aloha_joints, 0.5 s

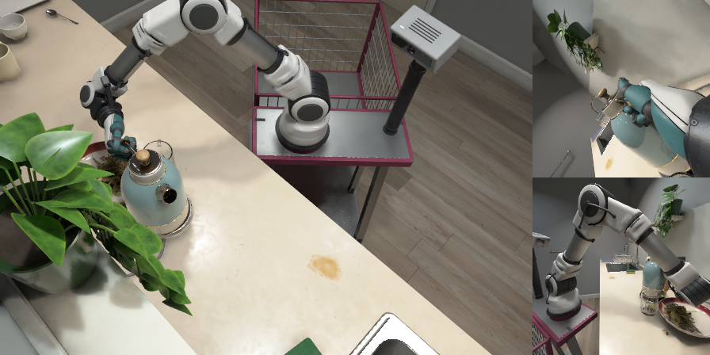R joints 88 37 10 99 71 103 -50, 541 -521 224, 36 93 -1, 93 -35 8, 0, tips 54 100 78, 23 46 77, 6 35 57, -12 45 64. Camera 1175 -284 1099, -54 5 -84, 1 100 5
[1.536, 0.649, 0.171, 1.722, 1.245, 1.802, -0.870, 0.00, 0.054, 0.100, 0.078, 0.023, 0.046, 0.077, 0.006, 0.035, 0.057, -0.012, 0.045, 0.064]

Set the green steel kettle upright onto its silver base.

[1.548, 0.650, 0.174, 1.736, 1.249, 1.817, -0.904, 0.00, 0.055, 0.100, 0.078, 0.022, 0.045, 0.072, 0.005, 0.039, 0.055, -0.012, 0.046, 0.062]
